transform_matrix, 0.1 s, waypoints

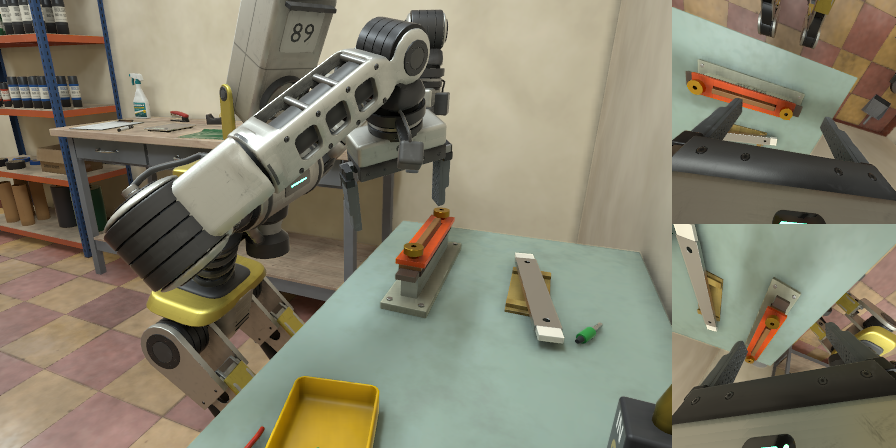R 352 -208 1013, -2 37 -93, -81 -55 -20, 110. L 341 13 1036, 0 0 -100, 0 100 0, 110. Base. Camera 466 -777 1197, -32 89 -34, 94 33 -1
right matrix: 0.590 -0.807 -0.017 0.352 -0.747 -0.555 0.366 -0.208 -0.305 -0.203 -0.930 1.013; gripper: 0.110
left matrix: -1.000 0.001 0.000 0.341 0.001 1.000 0.000 0.013 0.000 0.000 -1.000 1.036; gripper: 0.110
base: 0.000 0.000 0.000

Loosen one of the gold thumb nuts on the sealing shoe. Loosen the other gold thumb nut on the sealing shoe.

right matrix: 0.434 -0.900 -0.021 0.356 -0.865 -0.423 0.269 -0.200 -0.251 -0.099 -0.963 1.006
left matrix: -1.000 0.000 0.000 0.340 0.000 1.000 0.000 0.014 0.000 0.000 -1.000 1.035
base: 0.000 0.000 0.001
